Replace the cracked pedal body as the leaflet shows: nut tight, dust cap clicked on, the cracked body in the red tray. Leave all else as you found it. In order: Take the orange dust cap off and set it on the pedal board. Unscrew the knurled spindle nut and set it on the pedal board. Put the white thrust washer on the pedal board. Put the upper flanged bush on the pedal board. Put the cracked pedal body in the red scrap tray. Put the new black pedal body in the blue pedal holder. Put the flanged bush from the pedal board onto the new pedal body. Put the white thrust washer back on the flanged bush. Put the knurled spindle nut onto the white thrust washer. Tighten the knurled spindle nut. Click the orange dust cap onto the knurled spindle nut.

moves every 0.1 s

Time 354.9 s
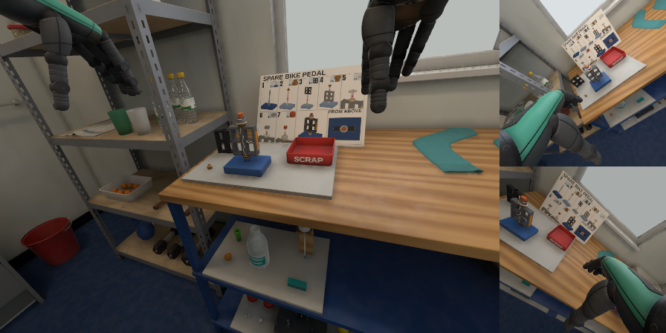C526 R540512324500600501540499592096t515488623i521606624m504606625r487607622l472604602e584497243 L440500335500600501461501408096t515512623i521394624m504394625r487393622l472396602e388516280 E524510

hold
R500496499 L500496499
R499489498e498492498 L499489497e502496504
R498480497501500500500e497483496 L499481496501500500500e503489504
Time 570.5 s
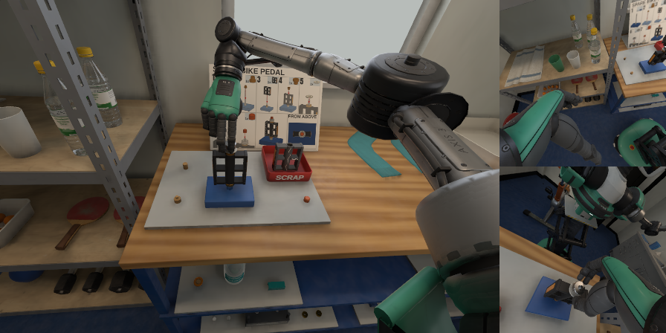C538 R491563354499600500489500401031t515524625i524570626m506570626r490540566l479539559e551521324 L383517263540591486533472410096t515512623i521394624m504394625r487393622l472396602e378531193 E472532

hold
R500500500
hold
hold
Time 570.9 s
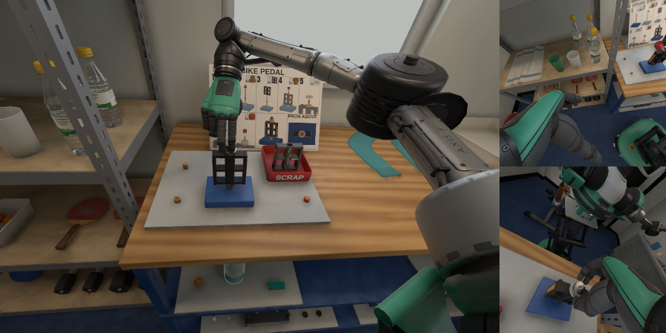C538 R492563354500600500490500401031t515524625i524570626m506570626r490540566l479539559e551521324 L383517263540591486533472410096t515512623i521394624m504394625r487393622l472396602e378531193 E472532

hold
R500499499500501500500t500506500i499494500m500494500
R500499499500502500500
R500499499500503500500t500506500i500494500m500494500
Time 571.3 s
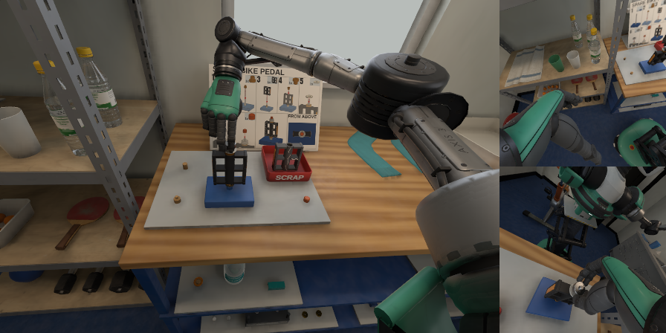C538 R491563354500600500488500401023t515527625i524566626m506565626r490540566l479539559e551521324 L383517263540591486533472410096t515512623i521394624m504394625r487393622l472396602e378531193 E472532

R500500499500504500500t500500499i500499500m500494500
R500500499500508500500m500494499
R501500500500514500500t500504499i500497499m500499499e512499500
R501500501500525500500t501510499i500495499m500499499r500501499l500500499
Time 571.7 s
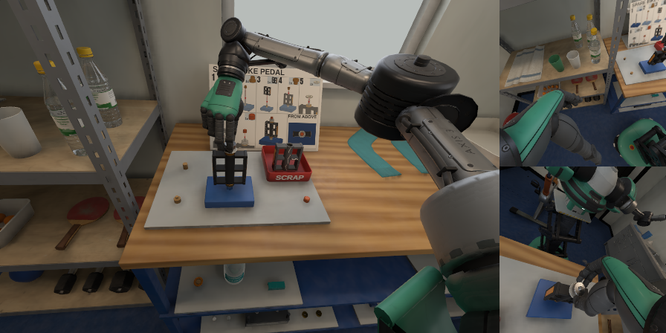C538 R491563354500600500477500403022t515526624i524565626m506562626r490540566l479539559e554521324 L383517263540591486533472410096t515512623i521394624m504394625r487393622l472396602e378531193 E472532

R502499501500536500500t502513497i499494498m500497498r500500497l501500497e536498495
R502499501500546500500t503513497m500495498
R502500501499551500500i499493498m500494498r500500497l501501497e550498487
R502499500499554500500t504512497i499492498r500500497
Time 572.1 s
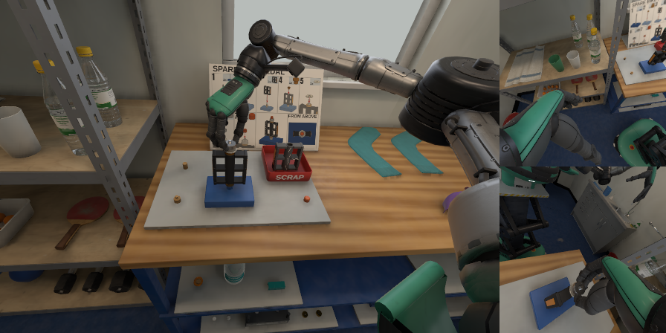C538 R492563354501600500420501440020t514529624i524565625m506563625r490540563l479540556e570520320 L383517263540591486533472410096t515512623i521394624m504394625r487393622l472396602e378531193 E472532

R503499500500555500500r500500497l500500498
R503500500500555500500r500500497l500500498e543497478
R503500500500554500500r500500497l500500498
R502500499500553500500
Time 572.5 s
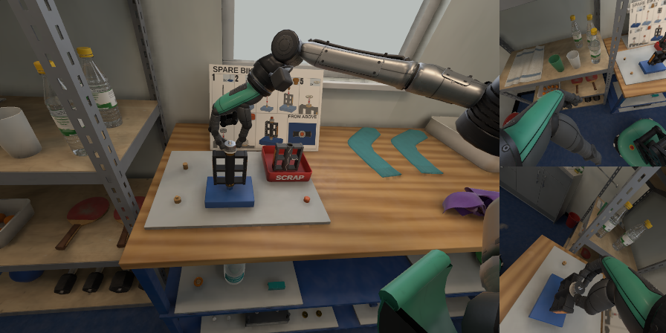C538 R492563355501600499401501513019t514529624i525565626m507563626r491540559l479540553e587519313 L383517263540591486533472410096t515512623i521394624m504394625r487393622l472396602e378531193 E472532

R502500499501551500500m499494497r500501498l500501498
R502500499501550500500
R502501499500549500500e499485496
R501501499500551499500i498491497m500495498r499501499l500501499
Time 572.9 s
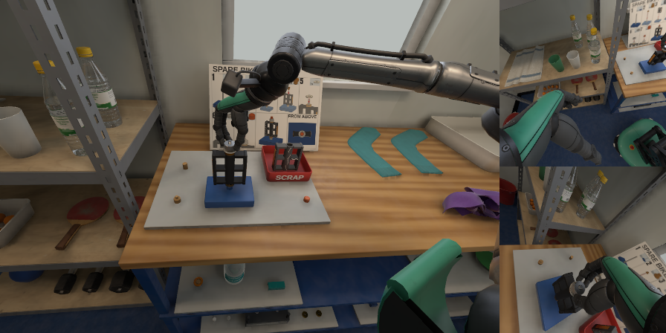C538 R492563354499600499426500568019t515529624i525565626m506562625r491541558l479541552e591516309 L383517263540591486533472410096t515512623i521394624m504394625r487393622l472396602e378531193 E472532

R501500499500553498500
R501501499500555498500
R501501499501555498500t503511497r500501499
R501500499501555498500e452476512
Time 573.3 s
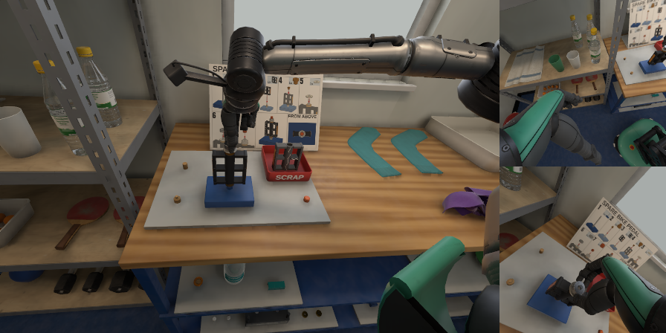C538 R493563354499600499493501600019t515529624i524565625m506561624r490542557l478542551e579508313 L383517263539591486533472410096t515512623i521394624m504394625r487393622l472396602e378531193 E472532

R500500499500555498500
R500500499500555498500e447486509
R500500499500554498500t502513497m500497499r500501500
R500500499500554498500e452497505
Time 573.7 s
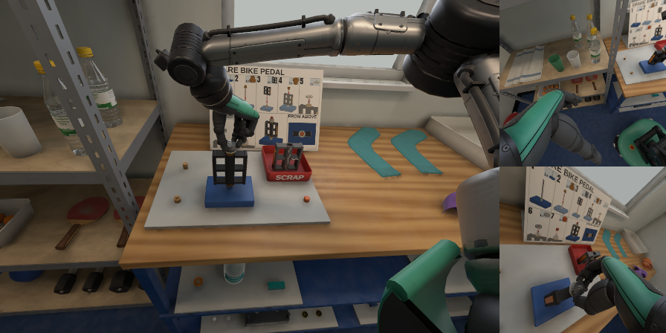C538 R492563353499600500572501570019t516528624i524564625m506561624r490542556l478542551e559502317 L383517263539591486533472410096t515512623i521394624m504394625r487393622l472396602e379531193 E472532

R500500499500554499500e454495501
R500500499500554499500e457495498
R500500499500554499500e462498497
R500500499500541499500
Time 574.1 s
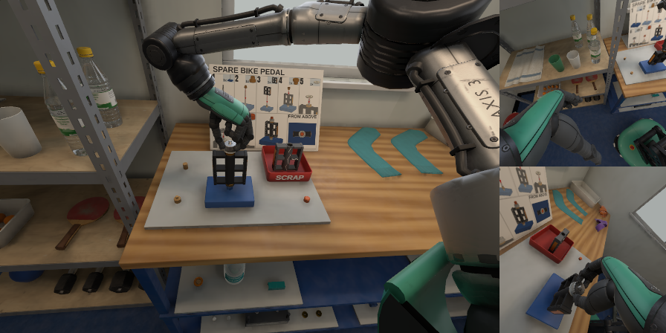C538 R492563353500600501600500501019t515528625i524564625m506561625r490543556l478542551e542500317 L383517263539591486533472410096t515512623i521394624m504394625r487393622l472396602e379531193 E472532

R500500500500520500500
R501500500499505500500
Rt503512497i498492498m500498499
R501500499500500500500t503511498i498493499m500499500
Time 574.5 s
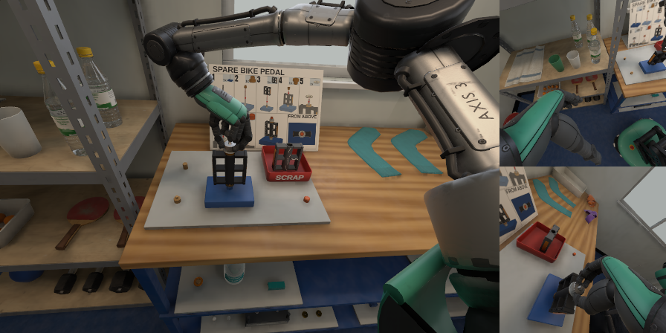C538 R492563353500600500600500491019t515528625i524564625m506561625r490543556l478542551e539502317 L383517263540591486533472410096t515512623i521394624m504394625r487393622l472396602e378531193 E472532

Rt503512497
Rt502514497i499492498m500498500
R501500500t502513497m500498499
R501500500500499500500t501506499i499496499m500499500
R501500500500497500500t500499500i499500500m500501500
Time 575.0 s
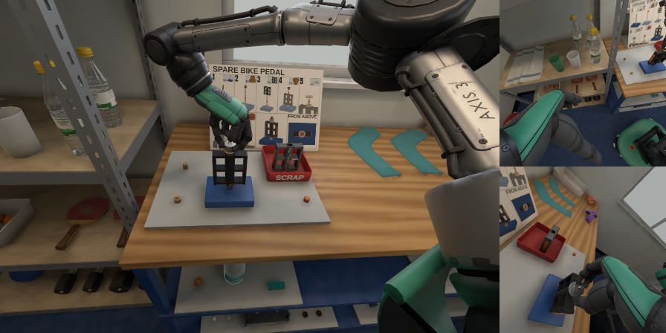C538 R492563353500600500600500492020t516527625i524564626m506561625r490543556l478542551e539501317 L383517263540591486533472410096t515512623i521394624m504394625r487393622l472396602e378531193 E472532

R501500500500489500500i500501500
R501500500500479500500t500499500i500502500m500502500
R502500501500465500500t500498500i500503500m500503500e518489496
R502500501500453501500t500497500i500504500m500504500
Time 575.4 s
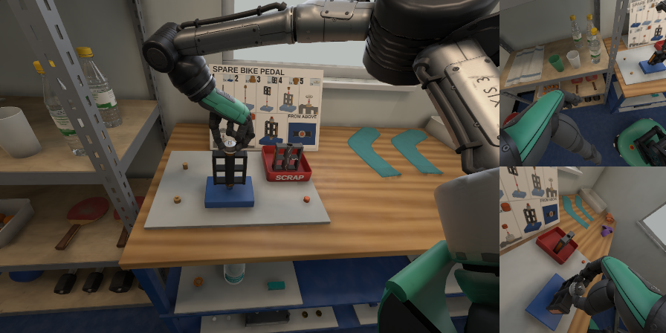C538 R492563353500600500596500529026t516525625i524567626m506564625r490543556l478542551e543499316 L383517263540591486533472410096t515512623i521394624m504394625r487393622l472396602e378531193 E472532

R502500501500446501500t500496499i500504500m500506500r500499504l500499501e537489494
R501500501500444501500t499498499m500505500l501498505
R501499501500443500500t499500499r500497504l500499504e549500494
R501499501500443501500i500500499r500499505l501498504
